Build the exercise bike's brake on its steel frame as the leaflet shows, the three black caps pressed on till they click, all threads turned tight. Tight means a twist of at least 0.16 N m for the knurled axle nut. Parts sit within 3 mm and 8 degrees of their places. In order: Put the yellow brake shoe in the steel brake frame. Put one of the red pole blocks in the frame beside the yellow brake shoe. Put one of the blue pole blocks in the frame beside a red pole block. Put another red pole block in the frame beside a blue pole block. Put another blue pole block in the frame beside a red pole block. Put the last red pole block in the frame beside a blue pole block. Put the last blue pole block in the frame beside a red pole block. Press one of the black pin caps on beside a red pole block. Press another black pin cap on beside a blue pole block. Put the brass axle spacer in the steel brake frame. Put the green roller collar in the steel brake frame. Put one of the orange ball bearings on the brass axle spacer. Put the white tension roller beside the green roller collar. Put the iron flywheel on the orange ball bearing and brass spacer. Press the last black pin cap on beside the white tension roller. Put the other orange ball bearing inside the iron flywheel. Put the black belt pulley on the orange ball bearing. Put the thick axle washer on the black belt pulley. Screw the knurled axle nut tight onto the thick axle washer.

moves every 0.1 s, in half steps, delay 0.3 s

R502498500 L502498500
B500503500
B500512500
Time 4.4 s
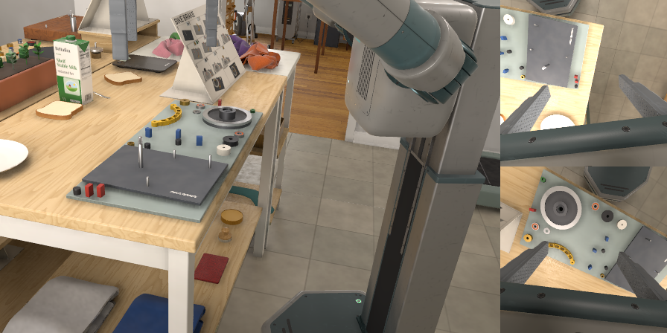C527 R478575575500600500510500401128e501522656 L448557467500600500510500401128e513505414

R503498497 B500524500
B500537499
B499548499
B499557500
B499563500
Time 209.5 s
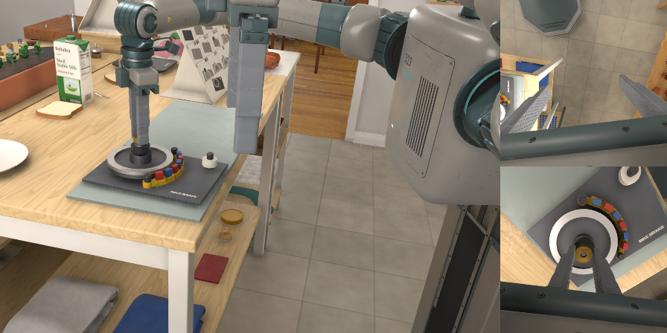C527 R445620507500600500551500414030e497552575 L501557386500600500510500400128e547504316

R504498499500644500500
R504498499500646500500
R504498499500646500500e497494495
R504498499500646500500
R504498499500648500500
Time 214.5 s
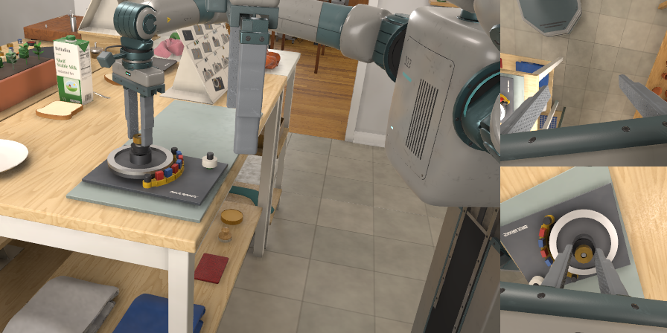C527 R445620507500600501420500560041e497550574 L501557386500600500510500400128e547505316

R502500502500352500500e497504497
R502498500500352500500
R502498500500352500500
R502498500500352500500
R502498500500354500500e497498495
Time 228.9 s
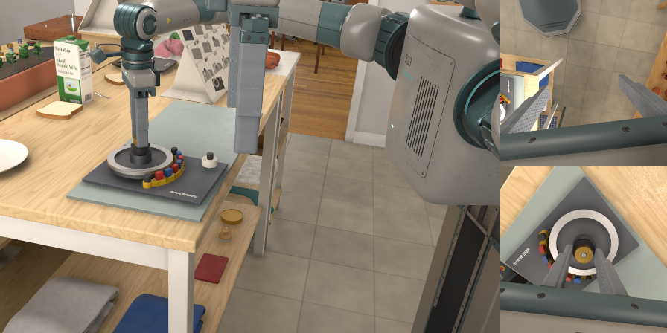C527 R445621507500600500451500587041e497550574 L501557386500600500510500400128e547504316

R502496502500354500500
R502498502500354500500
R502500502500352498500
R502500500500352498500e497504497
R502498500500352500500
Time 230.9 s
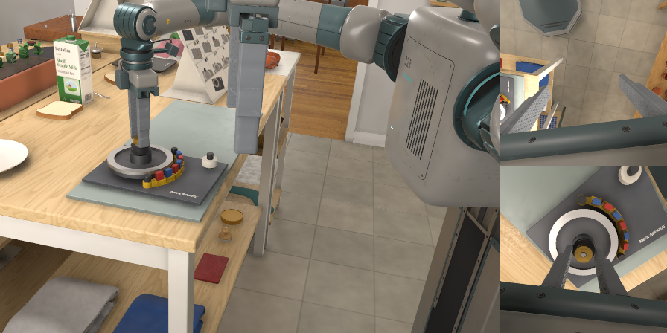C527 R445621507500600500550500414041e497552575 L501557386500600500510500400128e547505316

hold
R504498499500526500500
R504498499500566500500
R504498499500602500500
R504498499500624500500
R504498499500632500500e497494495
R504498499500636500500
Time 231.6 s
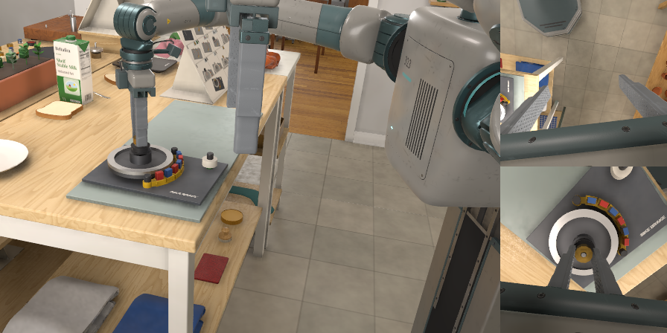C527 R444621507500600500533500406031e497552575 L501557386500600500510500400128e547505316

R504498499500636500500
R504498499500636500500
R504498499500636500500
R504498499500636500500
R504498499500638500500
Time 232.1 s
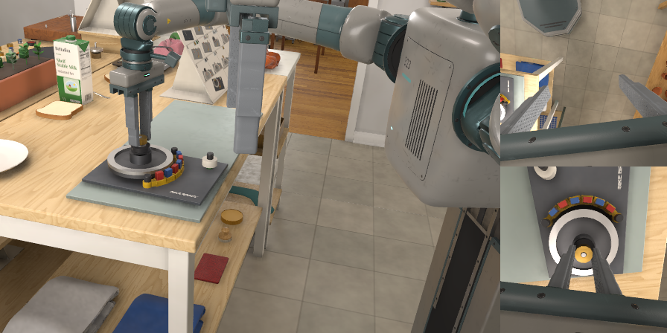C527 R444621507500600500455500411031e497551575 L501557386500600500510500400128e548505316

R503498497500638500500e497492495
R503498497500636500500
R502498498500636500500
R502498498500636500500
R502498498500636500500
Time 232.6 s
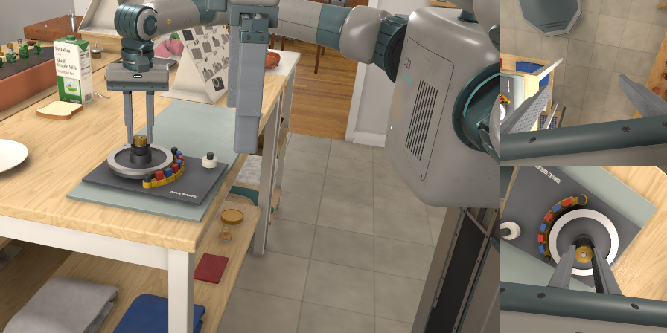C527 R445621507500600500400500492031e497551575 L501557386500600500510500400128e548505316

R502498498500624500500
R502498498500606500500
R502498498500590500500
R502498498500580500500
R502498498500576500500e497492495
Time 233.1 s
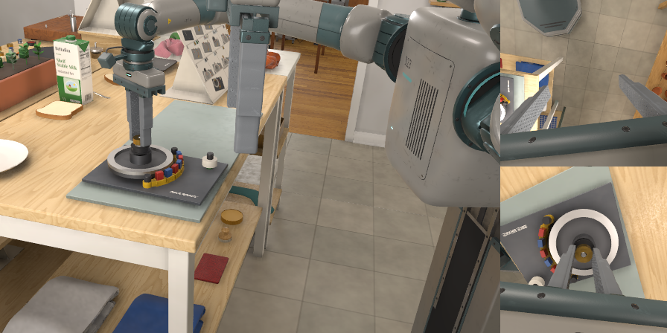C527 R445621507500600500432500573031e497550575 L501557386500600500510500400128e547505316

R502498500500576500500
R502498500500574500500
R502498500500574500500
R502498500500574500500
R502496500500574500500
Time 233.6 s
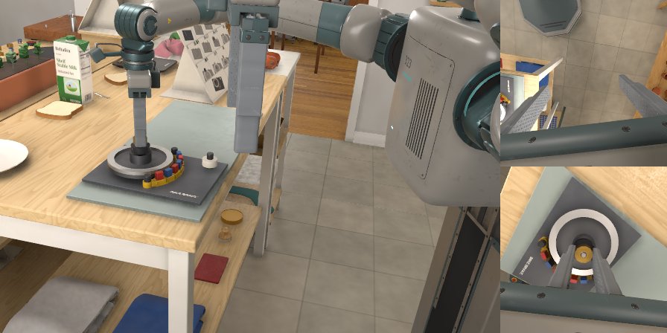C527 R445621507500600500476500597031e497550575 L501557386500600500510500400128e547504316

R502496500500574500500
R500496500500576500500
R500496500500576500500
R500496500500576500500
R500496500500566500500
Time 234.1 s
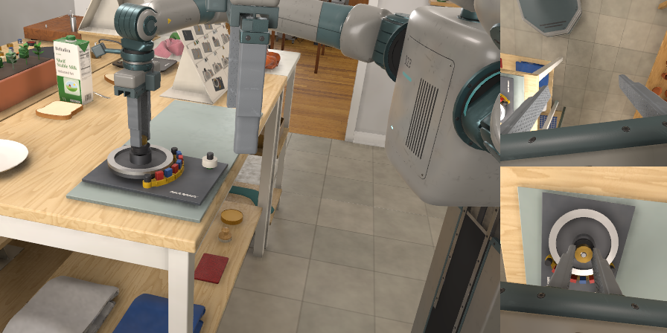C527 R445621507500600500531500595031e497549575 L501557386500600500510500400128e547504316

R502498500500480500500
R504498499
hold
hold
hold
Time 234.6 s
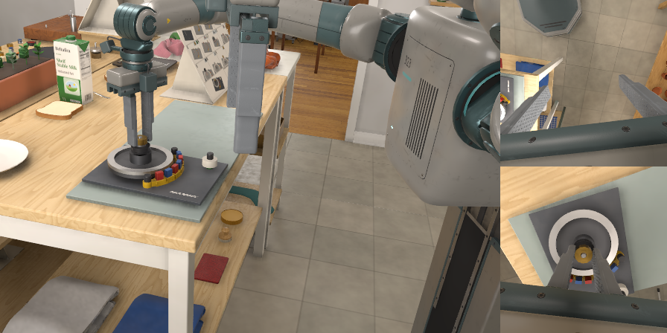C527 R445621507500600500562500578031e497550575 L501557386500600500510500400128e547504316

R504498499500496500519
hold
hold
hold
R502488502
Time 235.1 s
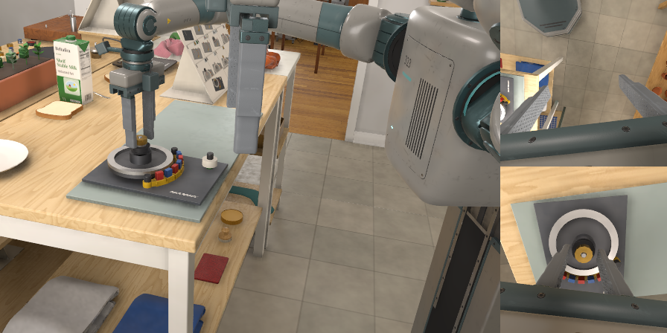C527 R445621507500600500547500588050e497550575 L501557386500600500510500400128e547504316

R502466502
R504436501
R508408500
R518392500e506444499
R533386503
R556402504
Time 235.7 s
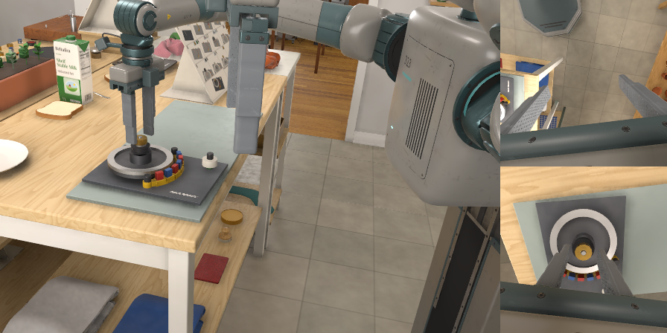C527 R445617507500600500546500589050e497548575 L501557386500600500510500400128e547504316

R579432507
R586464508
R575484508
R555494506
R531498503
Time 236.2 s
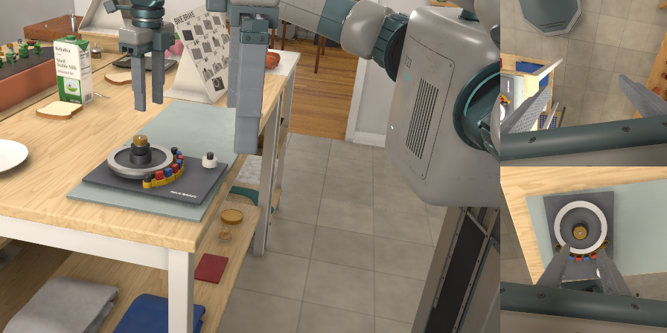C527 R450599508500600500546500589050e500538578 L501557386500600500510500400128e547504316

hold
hold
hold
hold
hold
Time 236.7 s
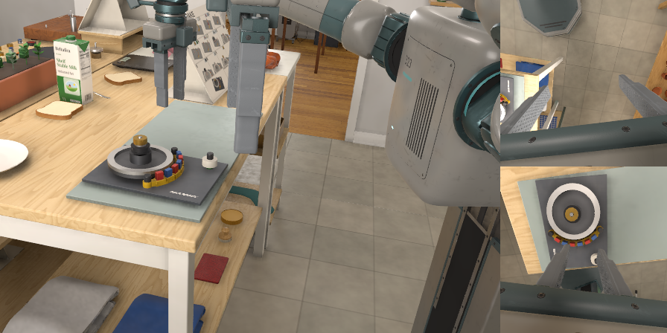C527 R462596509500600500546500589050e504538582 L501557386500600500510500400128e547504316

hold
R502500502
hold
hold
hold
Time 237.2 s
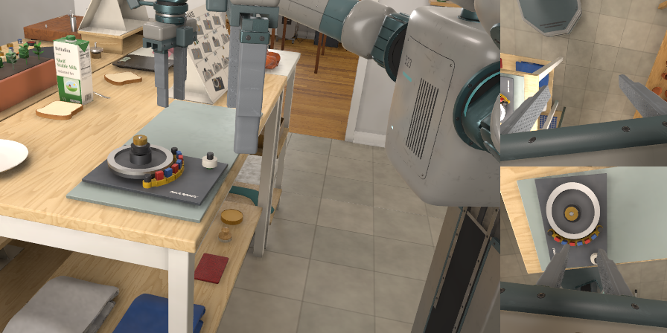C527 R462596509500600500546500589050e504538582 L501557386500600500510500400128e547504316

hold
hold
hold
hold
hold
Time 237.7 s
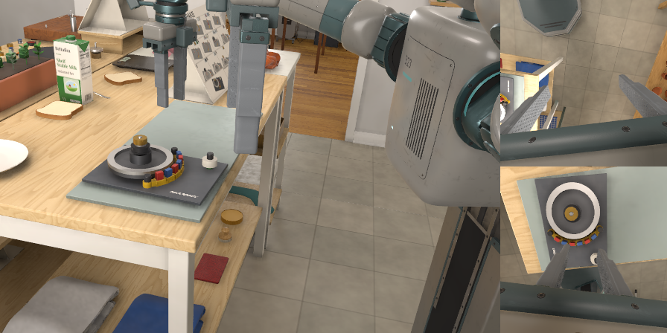C527 R462596509500600500546500589050e504538582 L501557386500600500510500400128e547504316

done
